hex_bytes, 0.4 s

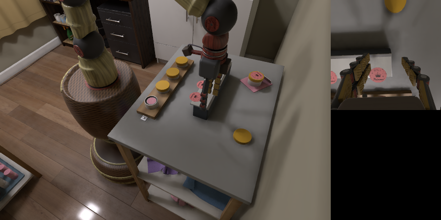R 110 495 466, 0 100 1, -47 1 -88, 73. Base. Camera 601, -6 76 65, 100 7 0

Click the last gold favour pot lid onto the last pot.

C5E90F8DE800800800719800800800
